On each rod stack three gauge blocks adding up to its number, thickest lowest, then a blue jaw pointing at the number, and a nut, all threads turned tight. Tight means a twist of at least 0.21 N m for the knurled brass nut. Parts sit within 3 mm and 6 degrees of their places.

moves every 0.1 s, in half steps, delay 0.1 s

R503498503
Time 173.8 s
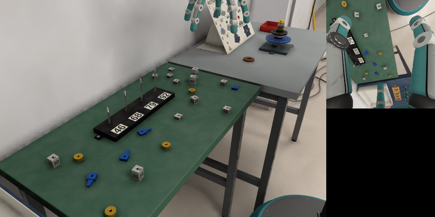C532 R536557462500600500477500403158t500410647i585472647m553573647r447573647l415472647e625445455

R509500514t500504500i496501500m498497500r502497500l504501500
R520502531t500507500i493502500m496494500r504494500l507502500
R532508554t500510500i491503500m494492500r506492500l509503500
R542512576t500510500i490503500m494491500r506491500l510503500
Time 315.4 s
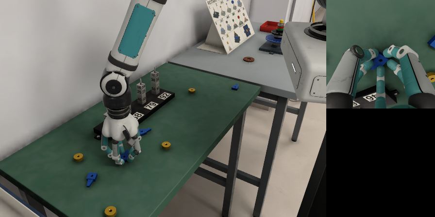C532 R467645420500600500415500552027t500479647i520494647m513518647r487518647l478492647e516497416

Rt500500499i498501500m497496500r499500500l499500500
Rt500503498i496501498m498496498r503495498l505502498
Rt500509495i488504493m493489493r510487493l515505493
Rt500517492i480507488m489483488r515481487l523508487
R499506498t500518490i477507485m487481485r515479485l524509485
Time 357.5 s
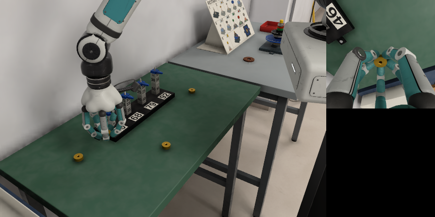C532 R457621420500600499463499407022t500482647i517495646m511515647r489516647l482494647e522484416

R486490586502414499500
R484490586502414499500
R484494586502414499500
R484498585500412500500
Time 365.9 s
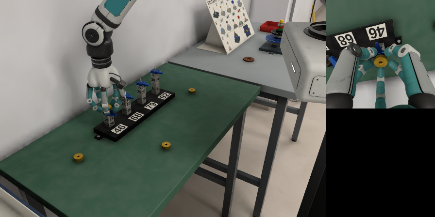C532 R451625458500600500401500512034t500475646i524492647m515520647r485520646l476492646e519494436

R497504499500394500500
R496504499500396500500
R496504499500396500500
R498504501502394499500
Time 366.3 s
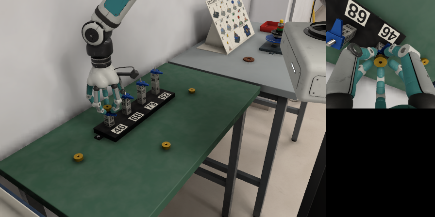C532 R451625458500600500422500438034t500475646i524492647m515520647r485520646l476492646e519494436

R498504501502394499500
R496504499500396500500
R495504498500396500500
R496504499500394500500
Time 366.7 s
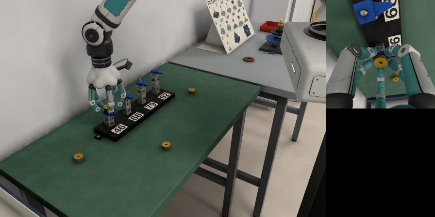C532 R451625458500600500489500401034t500475646i524492647m515520647r485520646l476492646e519494436

R496504499500394500500
R496504499500396500500
R496504499500402500500
R495504498500416500500
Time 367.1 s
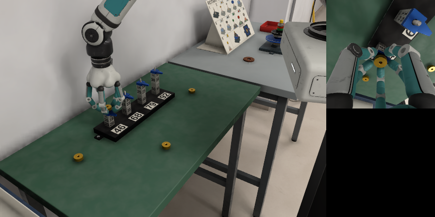C532 R451625459500600500563500422034t500475646i524492647m515520647r485520646l476492646e519494437

R497504497500438500500
R497504499500468500500
hold
hold
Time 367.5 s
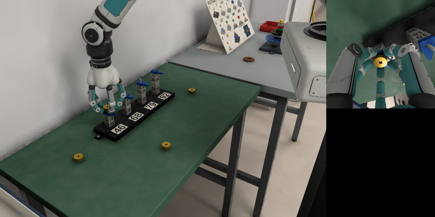C532 R451625458500600500591500458034t500475646i524492647m515520647r485520646l476492646e519494437

hold
Rt500502500i497501500m498498500r501498500l502501500
Rt500505500i495502500m497496500r503496500l504501500
Ri495502500m497496500
R495502498502502499500t500505500i494502500m497496500r503496500l504501500
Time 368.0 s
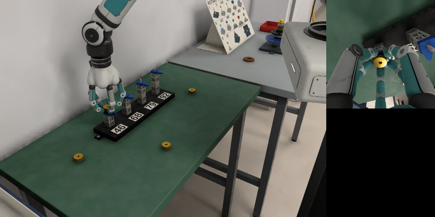C532 R451625459500600500591500458029t500478647i521493647m513518647r487518647l478493646e519494437

Rt500505500i494501500m497496500r500500499l504502500
R496504499500506500500t500503500i494502500m500499500l499500500
R497504499500528500500t500504498i493502496m496494496r504493497l506502497
R497504499499556498500t500508495i487504492m491488492r509487493l513504493
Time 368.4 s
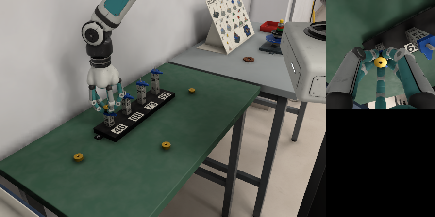C532 R451625459499600500589501454026t500481647i517495648m512517648r487519646l479494647e519494436

R497504497499580498500m491488492r509486493l514504493
R497504497500596500500t500509494i486506491m491488492r509486492l514504492
R497502499500604500500t500510494i485507490m490487491r510485491l515505492
R497502499500606500500t500512494i483508489m489486490r510484490l516506491
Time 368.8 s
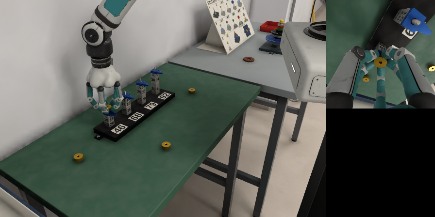C532 R451626458500600500545500411022t500482646i517494647m511515646r489517646l481493646e519494436

R496502499500604500500
R495502498500604500500
R495502498500606500500t500511494m489486490
R495502498500606500500
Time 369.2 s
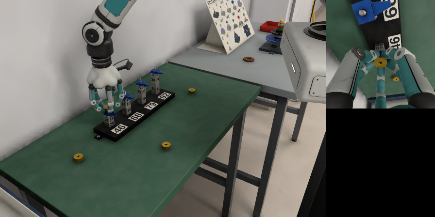C532 R451626458500600500469500405022t500482646i517494646m511515646r489517646l481494646e519494437

R495502498500604500500
R496502499499604498500
R496502499499606498500
R496502499500606500500i484509489
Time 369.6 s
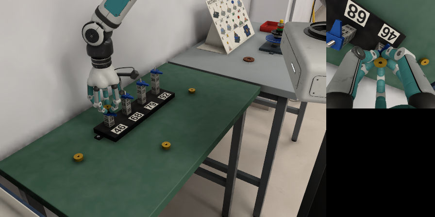C532 R451626458500600500411500455022t500482646i517494646m511515646r489517646l481494646e519494436

R496502499500606500500
R496502499500606500500
R496502499500604500500
R496502499499604498500
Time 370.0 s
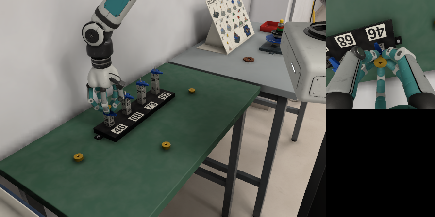C532 R451626458499600500405500532022t500482646i517494646m511515646r489517646l481494646e519494436

R496502499499606498500
R496502499500606500500
R496502499500604500500i484509489r509483490l515507491
R496502501500604500500
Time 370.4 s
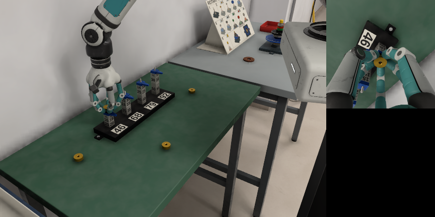C532 R451626458500600500456500590022t500482646i517495646m511515646r489517646l481493646e519494436

R496502501500606500500
R496502501500606500500
R498502501500606500500
R497500499500604500500
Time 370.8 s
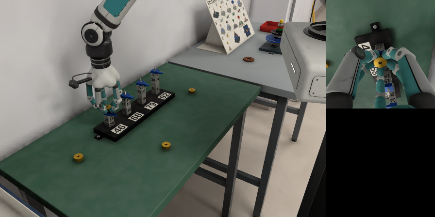C532 R451626458499600500532500595022t500482646i517495646m511515646r488516646l481493646e519494436

R497502499499604498500
R497502499499606498500
R497500499500606500500
R497500499500594500500
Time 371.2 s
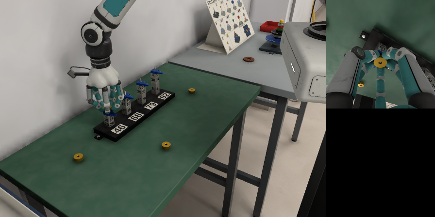C532 R451626458500600500590500544022t500482646i517495646m511516646r488516646l481493646e519494437

R497500499500576500500
R497500499502548499500
R497500499502520499500
hold
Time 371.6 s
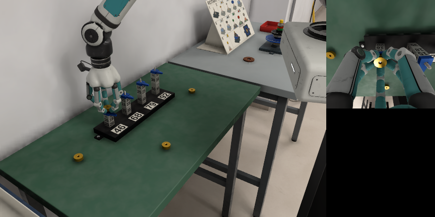C532 R451626458500600500600500498022t500482646i517495646m511516646r488516646l481493646e519494436

hold
Rt500508496i489506494m493491494r507489494l510506494
Rt500502499i497501499m498498499r502497499l503501499
Rt500499500i501500500m500501500r500501500l499500500
R497502497500494500500
R497502497500472500500t500499499i501500499m500500499r499500499
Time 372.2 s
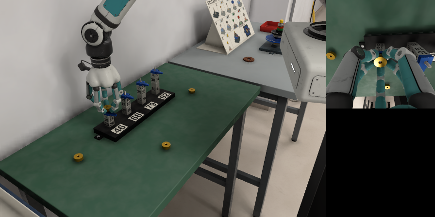C532 R451625458500600500600500498025t500480647i518494647m512517647r487518647l480493647e519494436

R495504498500444500500m501500499r499500499l499500499
R496504499500420500500t500497499i503499499m502502499r498503499l497499499
R497504499500404500500t500496500m503502500r498503500l496499500
R497504497500396500500t500497500m502502500l498499500
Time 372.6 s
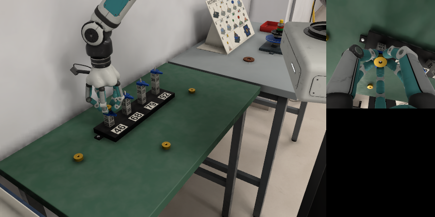C532 R451625458499600500590501543029t500478646i520494646m513518646r486519646l478492646e519494436

R497506497499394498500t500498501i503499501r500501501l500500501
R495506498499394498500l500500501
R496504499500396500500
R497504499500396500500i501499500
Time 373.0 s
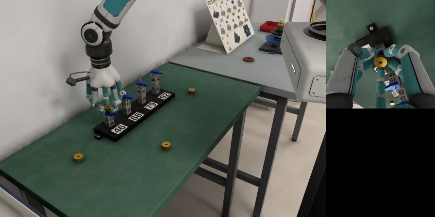C532 R451626458500600500533500594033t500476646i523493647m514520646r485521647l477492647e519494436

R499504498500394500500
R497504499500394500500
R497504499500396500500
R497504499500396500500
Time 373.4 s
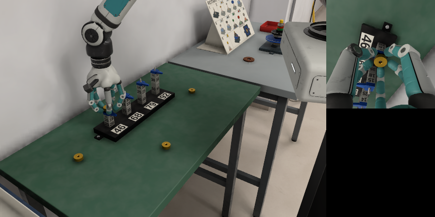C532 R451626458500600500456500590033t500476647i524492647m514520646r485520647l477492647e519494436

R497504499500394500500
R497504499500394500500
R497504499502396499500
R497504499502396499500
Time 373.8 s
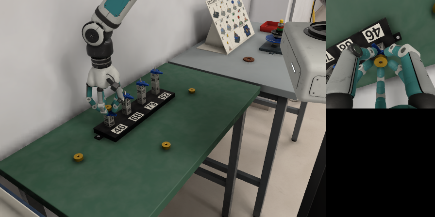C532 R451626458500600500405500533033t500476647i524492647m514520646r485520647l477492647e519494437

R496504499500394500500
R496504499500394500500
R497504499500396500500
R497502499500396500500
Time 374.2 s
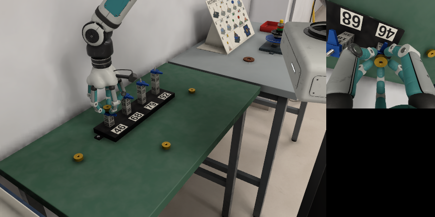C532 R451626458500600500410500456033t500476647i524492647m514520646r485520647l477492647e519494437

R496502499502394499500
R496504499502394499500
R496504499500396500500
R496504499500396500500
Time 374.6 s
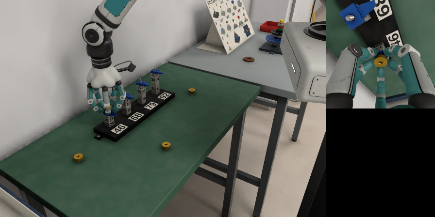C532 R451626458500600500468500405033t500476647i524492647m514520646r485520647l477492647e519494436

R496504499500394500500
R497504499502394499500
R497504499502396499500
R495504498500396500500
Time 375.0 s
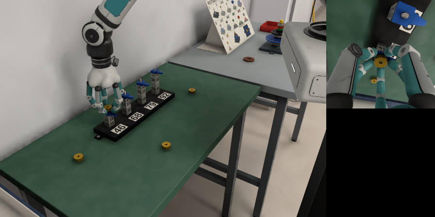C532 R451626459500600500544500410033t500476647i524492647m514520646r485520647l477492647e519494437

R495504498499406498500
R496504499500424500500
R496504499500452500500
R497502499500480500500
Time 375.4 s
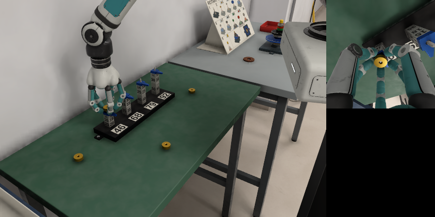C532 R451626458500600500589500454033t500476647i524492647m514520646r485520647l477492647e519494437

R497504499
hold
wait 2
Rt500502500i498501500m499499501r502497500l502501500
Rt500505500i495502500m498497501r503495500l505502500
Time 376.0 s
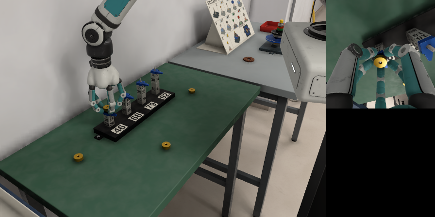C532 R451626459500600500591500458033t500476647i524492647m514520646r485520647l477492647e519494437

hold
Rt500505500i495501500m497495500r503495500l505502500
R496502499500502500500t500505500i495501500m496495499r501499499l501501499
R496504499500506500500t500500499i495501500m499499499
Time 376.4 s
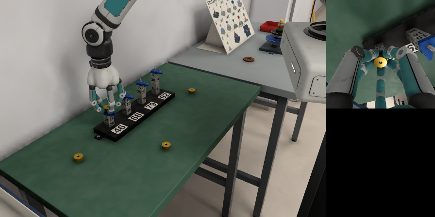C532 R451626458500600500591500458025t500480647i519494647m512517648r488517648l480493648e519494437

R497504499500528500500t500503498i497501498m497496497r504495497l505502497
R497504499499556498500t500507496i492503495m493491494r508488494l513504495
R497504497499580498500t500510495i488505492m491488492r510485491l516505492
R497502499502596499500t500511495i487506492m490487492r510484491l517505492
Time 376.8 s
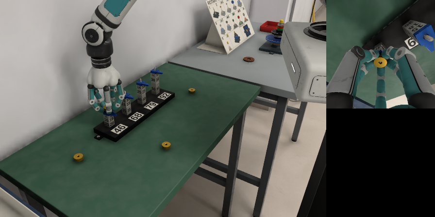C532 R451626458500600500574500433023t500481646i517493646m512516647r489517647l481494647e519494437

R497502499502604499500t500512494i485507491m488486490r510483490l518505490
R497502499500606500500t500513494i484508490m487485490r510481489l519506489
R497502499500606500500
R497502499500604500500
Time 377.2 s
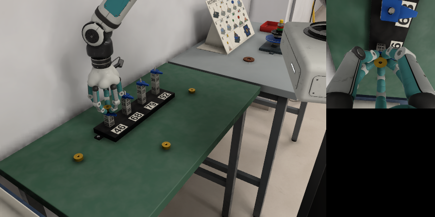C532 R451626458500600500507500400022t500482646i517494646m512515647r489517647l481494647e519494437

R495502498500604500500t500512493m488484489
R495502498499606498500
R496502499499606498500
R496502499500604500500
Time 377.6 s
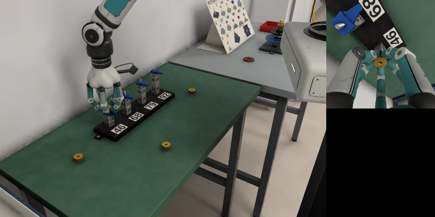C532 R451626458500600500434500425022t500482646i517494646m512515647r489517647l482494647e519494436

R496502499500604500500
R495502498500606500500
R496502499500606500500
R496502499500604500500i484509490r509481488
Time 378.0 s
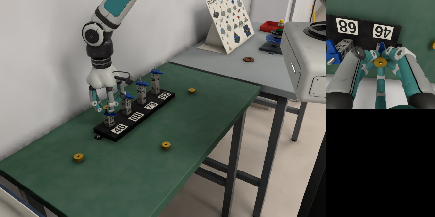C532 R451626458500600500400500493022t500482646i517494646m512515647r489517647l482494647e519494436

R496502499499604498500
R496502499499606498500
R496502499500606500500
R496502499500606500500
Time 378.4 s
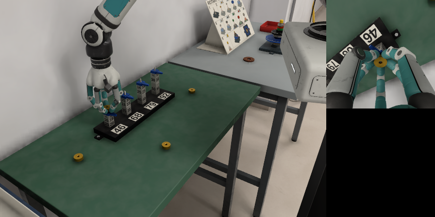C532 R451626458500600500425500566022t500482646i517494646m512515647r489516647l482493647e519494436

R496502499500604500500
R496502499500604500500
R496502499500606500500
R496502499500606500500
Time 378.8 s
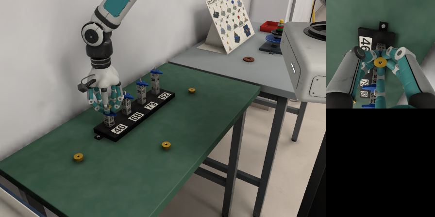C532 R451626458500600500493500600022t500482646i517494646m511515647r489516647l482493647e519494436

R496502499500604500500
R496502499500604500500
R496502499500606500500
R496502499500606500500
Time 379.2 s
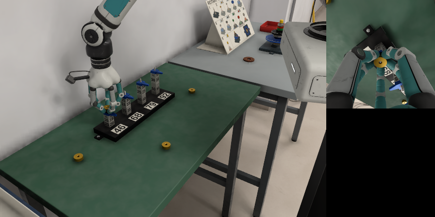C532 R451626458500600500566500575022t500482646i517494646m511515647r489516647l482493647e519494436

R496502499500604500500i484510489m488485489r509481488
R497502499500594500500
R497500499500578500500
R497500499500548500500
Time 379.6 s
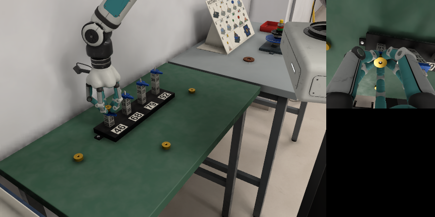C532 R451626458500600500599500512022t500482646i517495646m511516647r488516647l482493647e519494437

R496502499500520500500t500512494i485508490m489485490r509482489l517507490
Rt500509496i489507494m491489493r506485493l513506494
hold
Rr507485492l513506493
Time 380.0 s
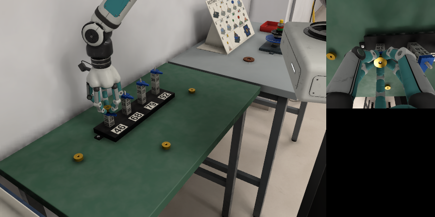C532 R451626459499600500600501497023t500482646i517495646m511516647r487516648l481493647e519494437

Rl514507492
R497502497t500506497i493504496m495492496r505490495l509505495
Rt500501499i498501499m499498499r501497499l502501499
Rt500499500i501500500m500500499r499500500l499500500
Rm500501500r499500500
R497504499499490498500t500499500r499501500l499500500
R497504499499466498500i501500500m500501500
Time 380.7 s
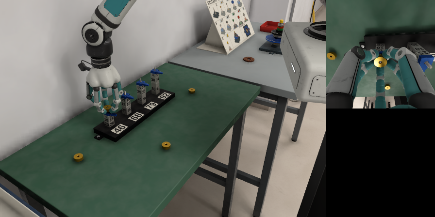C532 R451626458499600500600501497026t500480647i519495647m512518647r486517648l480493648e519494437

R497504499500440500500t500496499i503499499m502503499r498503499l496499499
R495504498500416500500t500494499i506497499m503503499r498503499l496499499
R495504498502400499500i504498500r499503499
R497504497500396500500t500498500m502501500r500501499l499500500
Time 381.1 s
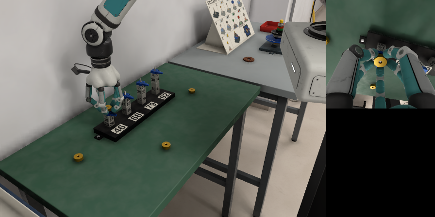C532 R451626458500600500593500538031t500477646i521494646m513520647r485519647l477492647e519494437

R497504497500396500500
R497504499500396500500
R497504499500394500500
R497504499500394500500
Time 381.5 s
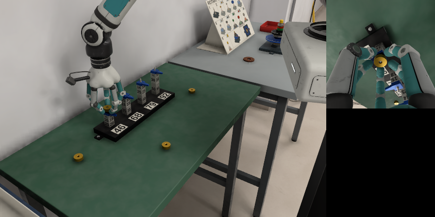C532 R451626458500600500539500592034t500475646i524493647m515521647r485520647l476492647e519494436

R497504499500396500500
R497504499500396500500
R497504499500394500500
R497504499502394499500
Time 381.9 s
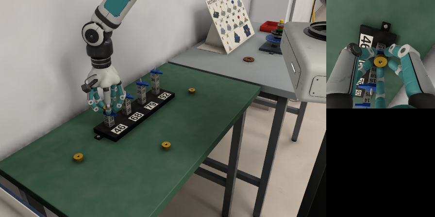C532 R451626458499600500462500593034t500475646i524493647m515520647r485520646l476492647e519494436

R497504499502396499500
R497504497499396498500
R495504498499394498500
R496504499500394500500
